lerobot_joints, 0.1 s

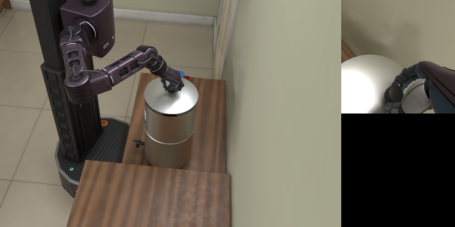R joints 103 60 -93 124 75 -65 44, 466 -139 290, 0 0 -100, 90 43 0, 25, tips 13 21 104, 21 58 105, 5 58 105, -9 35 47, -18 35 43. Torso joints 659. Base. Camera 841 -1196 1368, -22 64 -74, 93 38 4
{"j1.pos": 103.1, "j2.pos": 59.6, "j3.pos": -93.0, "j4.pos": 124.3, "j5.pos": 75.4, "j6.pos": -65.2, "j7.pos": 44.0, "grip.pos": 31, "thumb_x.pos": 13.0, "thumb_y.pos": 20.5, "thumb_z.pos": 104.2, "index_x.pos": 20.8, "index_y.pos": 58.3, "index_z.pos": 105.1, "middle_x.pos": 5.5, "middle_y.pos": 58.4, "middle_z.pos": 104.8, "ring_x.pos": -8.6, "ring_y.pos": 35.3, "ring_z.pos": 46.9, "little_x.pos": -18.4, "little_y.pos": 35.1, "little_z.pos": 42.7, "t1.pos": 659.3, "forward.pos": 0.0, "left.pos": 0.0, "turn_left.pos": 0.0}

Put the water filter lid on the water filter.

{"j1.pos": 102.0, "j2.pos": 59.6, "j3.pos": -93.5, "j4.pos": 125.4, "j5.pos": 72.3, "j6.pos": -65.5, "j7.pos": 47.9, "grip.pos": 13, "thumb_x.pos": 15.6, "thumb_y.pos": 50.6, "thumb_z.pos": 92.0, "index_x.pos": 18.0, "index_y.pos": 41.9, "index_z.pos": 100.1, "middle_x.pos": 4.8, "middle_y.pos": 43.0, "middle_z.pos": 98.6, "ring_x.pos": -8.7, "ring_y.pos": 35.9, "ring_z.pos": 46.8, "little_x.pos": -18.1, "little_y.pos": 35.2, "little_z.pos": 42.6, "t1.pos": 659.4, "forward.pos": 0.1, "left.pos": 0.0, "turn_left.pos": 0.0}
